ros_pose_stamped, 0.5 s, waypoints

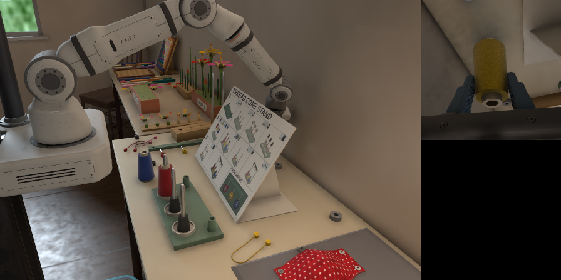R 731 88 94, 7 43 -90, -98 18 1, 43. Base. Camera 156 -894 576, 31 86 -41, 94 -34 1
pose: {position: {x: 0.7307, y: 0.0881, z: 0.0941}, orientation: {x: -0.624, y: 0.749, z: 0.145, w: 0.169}}
gripper: {position: 0.0434}
base: {forward: 0.0000, left: 0.0000, turn_left: 0.000}

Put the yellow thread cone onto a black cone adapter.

pose: {position: {x: 0.7064, y: 0.0964, z: 0.2741}, orientation: {x: -0.614, y: 0.758, z: 0.142, w: 0.170}}
gripper: {position: 0.0374}
base: {forward: 0.0001, left: 0.0000, turn_left: 0.000}
